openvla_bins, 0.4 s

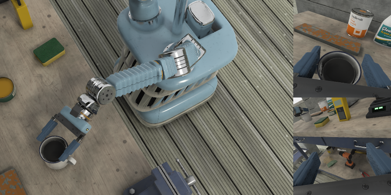R -284 -560 1699, -41 88 -25, -89 -34 29, 94. L -282 149 1284, -64 76 -9, -75 -60 27, 84. Camera 2226, 3 -44 -90

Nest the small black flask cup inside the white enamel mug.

128 128 128 128 128 128 255 130 123 122 128 128 128 255
